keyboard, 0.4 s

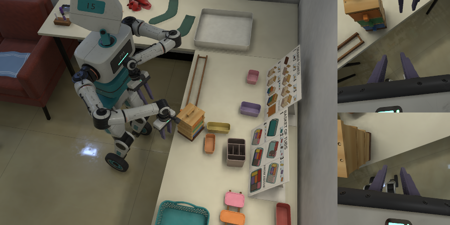R -118 1540 948, 0 100 0, -66 0 -75, 40. L -216 1464 1133, 29 93 -24, -65 0 -76, 40. Base. Camera 2470, -6 81 58, 100 7 0

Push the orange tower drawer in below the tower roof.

esc
